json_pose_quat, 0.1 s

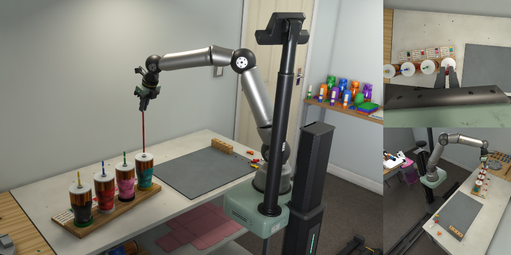R 564 283 433, 34 6 -94, 17 -99 0, 7. Base. Camera -760 1164 986, 69 -61 -38, -66 -76 2
{"arm": {"position": [0.564, 0.283, 0.433], "rotation": [0.014, -0.981, -0.084, -0.175], "gripper": 0.007}, "base": [0.000, 0.000, 0.000]}

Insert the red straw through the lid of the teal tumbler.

{"arm": {"position": [0.562, 0.283, 0.420]}}
